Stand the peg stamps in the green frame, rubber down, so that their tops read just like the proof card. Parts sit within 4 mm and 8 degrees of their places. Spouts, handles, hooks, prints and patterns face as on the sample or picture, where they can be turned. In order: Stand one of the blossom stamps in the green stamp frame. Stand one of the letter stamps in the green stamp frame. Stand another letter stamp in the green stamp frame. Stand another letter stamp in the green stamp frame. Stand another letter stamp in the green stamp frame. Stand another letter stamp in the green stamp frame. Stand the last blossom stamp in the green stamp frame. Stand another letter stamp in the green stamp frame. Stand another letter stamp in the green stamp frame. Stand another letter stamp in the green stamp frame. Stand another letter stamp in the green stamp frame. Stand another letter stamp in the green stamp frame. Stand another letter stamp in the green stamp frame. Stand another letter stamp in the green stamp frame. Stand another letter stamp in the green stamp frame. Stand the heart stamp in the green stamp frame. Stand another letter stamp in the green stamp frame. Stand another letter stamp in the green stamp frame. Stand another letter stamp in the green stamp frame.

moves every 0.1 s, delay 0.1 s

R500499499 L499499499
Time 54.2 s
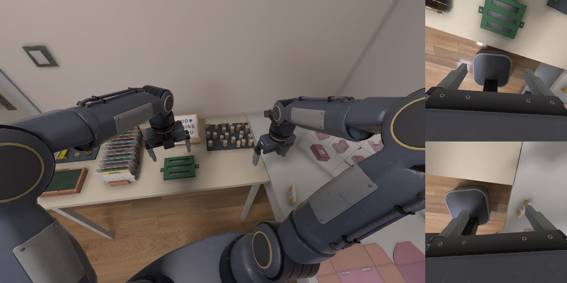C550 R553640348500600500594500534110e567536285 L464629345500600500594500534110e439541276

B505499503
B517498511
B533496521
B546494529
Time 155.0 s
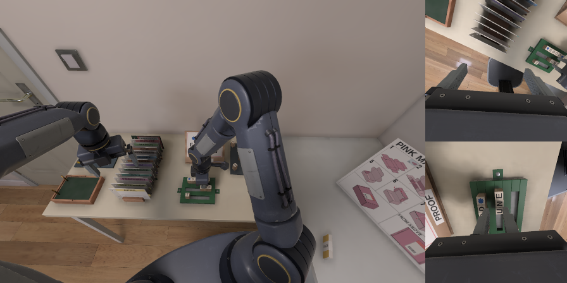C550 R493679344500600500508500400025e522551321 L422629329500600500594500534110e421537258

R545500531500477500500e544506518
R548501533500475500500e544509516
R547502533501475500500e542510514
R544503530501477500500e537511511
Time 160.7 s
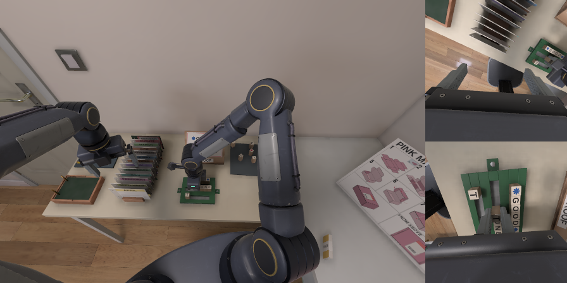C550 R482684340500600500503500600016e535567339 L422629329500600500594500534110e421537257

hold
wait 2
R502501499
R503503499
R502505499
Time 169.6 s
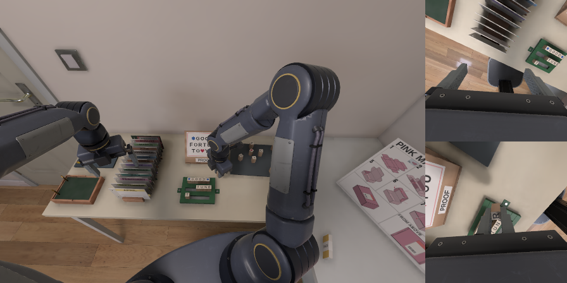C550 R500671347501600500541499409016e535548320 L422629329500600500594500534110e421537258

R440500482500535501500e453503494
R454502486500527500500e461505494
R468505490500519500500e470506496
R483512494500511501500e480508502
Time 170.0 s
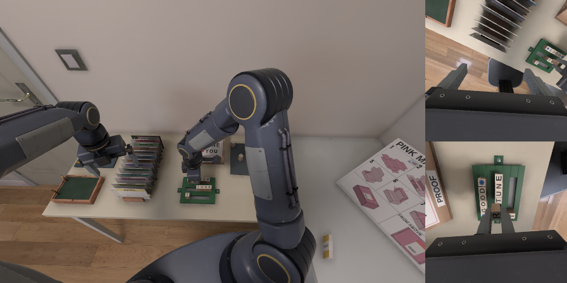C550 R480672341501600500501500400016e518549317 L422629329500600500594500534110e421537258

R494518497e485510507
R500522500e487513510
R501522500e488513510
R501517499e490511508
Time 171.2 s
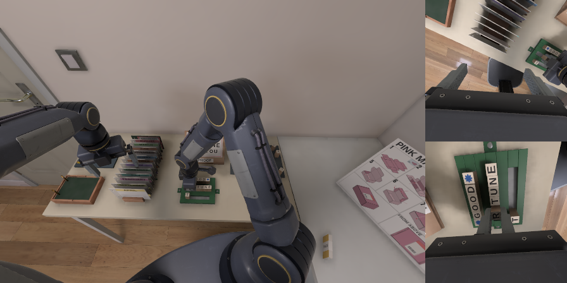C550 R478685341500600499498499400016e510557322 L422629329500600500594500534110e421537258

R502504499
R502505499
R501504499
R501504499
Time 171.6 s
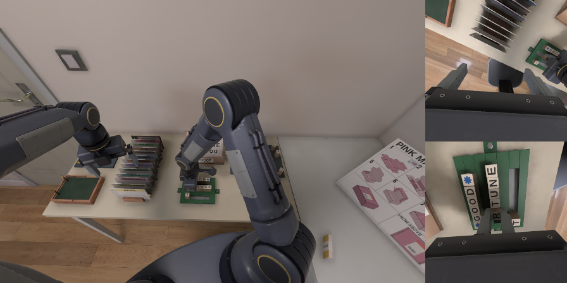C550 R479687340500600499498499400016e509558323 L422629329500600500594500534110e421537258

R501504499
R502504499
hold
hold
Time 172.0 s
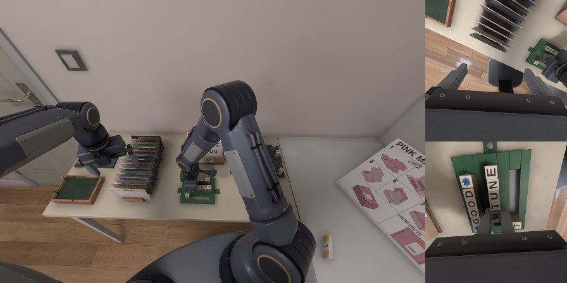C550 R479688340500600500498500400016e508559324 L422629329500600500594500534110e421537258

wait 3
R501500499
hold
hold
R501500499
hold
R501500499500500500510
R501499499500500500509
hold
hold
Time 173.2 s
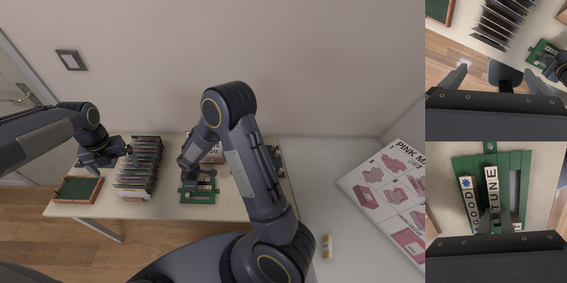C550 R479688340500600500498500400018e508559324 L422629329500600500594500534110e421537258

hold
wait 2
R500496500
R500492500
R500486500
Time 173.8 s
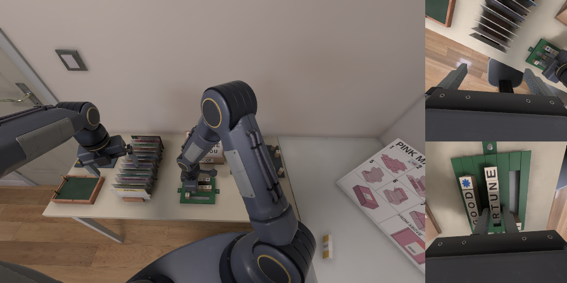C550 R479688340500600500498500400025e509558323 L422629329500600500594500534110e421537258

R502482500
R507482503500498500500
R514484509500496500500
R528489519500493500500e530496508
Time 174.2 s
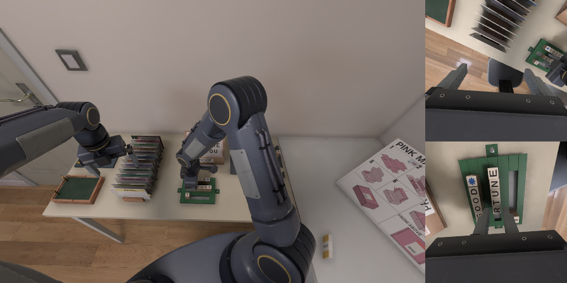C550 R481681342500600500500500400025e515553321 L422629329500600500594500534110e421537258

R540494529500489500500e539501515
R548498535500486500500e543504517
R551499537500485500500e543506516
R553500538501484500500e543509514
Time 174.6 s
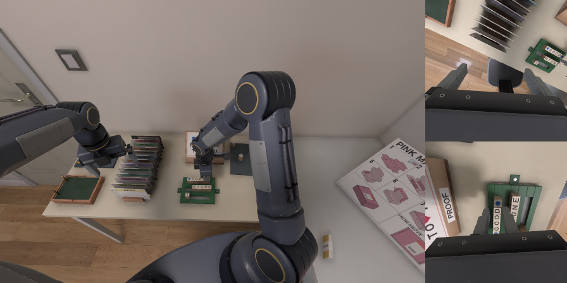C550 R498678355500600500517500401025e533554328 L422629329500600500594500534110e421537258

R553501538501484500500e541511512
R553502538500485500500e539513511
R551502537500485500500e535515510
R547503534500486499500e530516509
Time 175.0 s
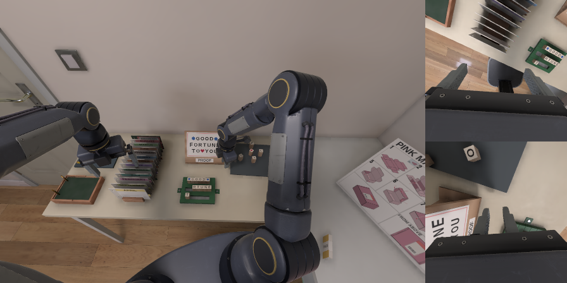C550 R521679371500600500538500408025e550559332 L421629329500600500594500534110e421537257

R538503528501488499500
R525503518501492500500
R513501509
R504500503500499500500
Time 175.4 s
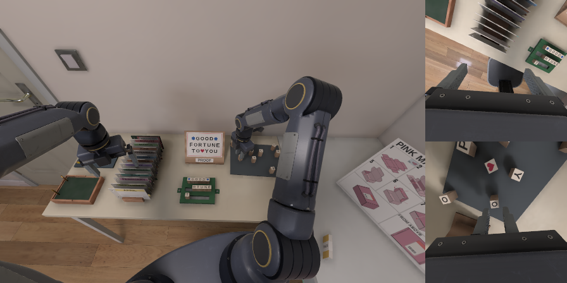C550 R534681382500600500552500414025e557564334 L421629329500600500594500534110e421537257

hold
hold
R500499499
R500500499
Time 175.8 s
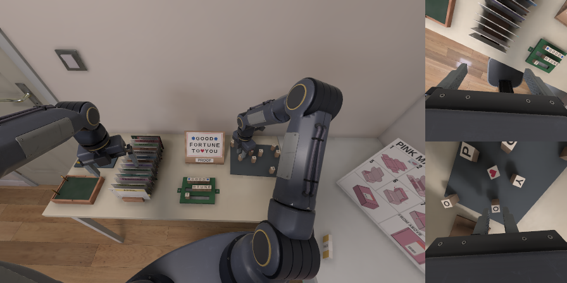C550 R535681382500600500552500415025e557564334 L421629329500600500594500534110e421537257

R500503499
R500507499
R500511499
R499513499
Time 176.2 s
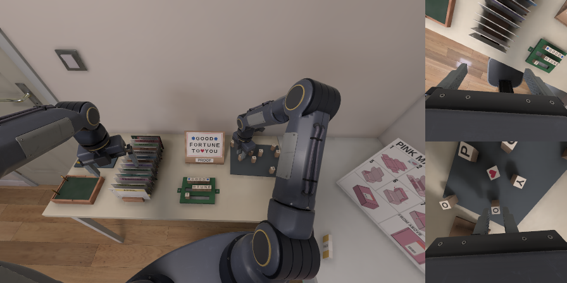C550 R535684382500600500552500415025e557566336 L421629329500600500594500534110e421537257

R499511499
R500508499
hold
R500501499
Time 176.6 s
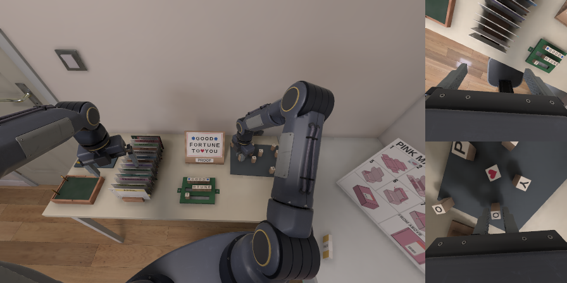C550 R535688382500600500552500415025e556568337 L421629329500600500594500534110e421537257

hold
R500499499
R500499499500500500475
R500499499
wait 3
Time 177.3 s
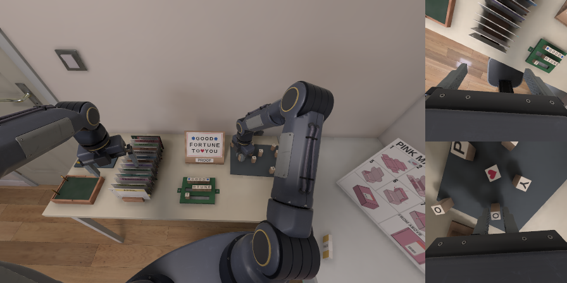C550 R535688382500600500552500415017e556568338 L421629329500600500594500534110e421537257

hold
R500498499
R500493499
R500486499
R500477499
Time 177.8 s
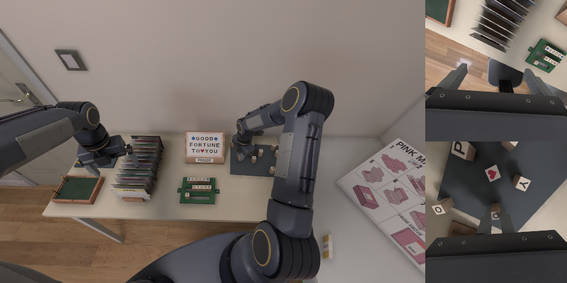C550 R535686382500600500552500415016e556566336 L421629329500600500594500534110e421537257

R498470498500501500500
R492469494500502500500
R485473489500504500500
R471482480500508500500
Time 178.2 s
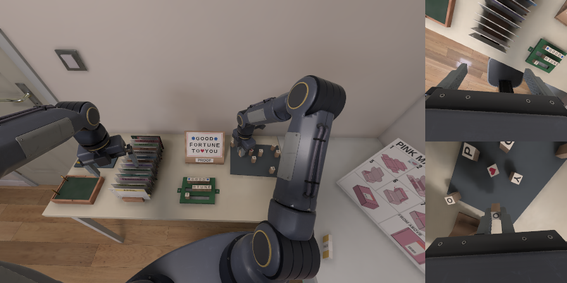C550 R533675381500600500550500414016e556559330 L421629329500600500594500534110e421537257

R460491471500511500500e481487492
R452496466500512500500e475489494
R449498465500513500500e470490494
R448499464500514500500e466492494
